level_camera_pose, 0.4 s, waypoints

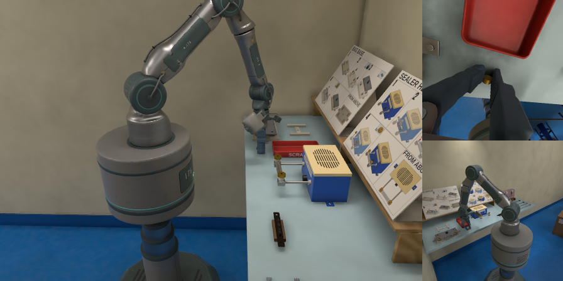R 181 632 1196, -1 98 -18, -9 -18 -98, 16. Base. Camera 644, -2 43 90, 100 5 0
R545658549499598482491482402016 B500500500

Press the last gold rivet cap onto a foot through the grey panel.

R546654549518597482488484402011
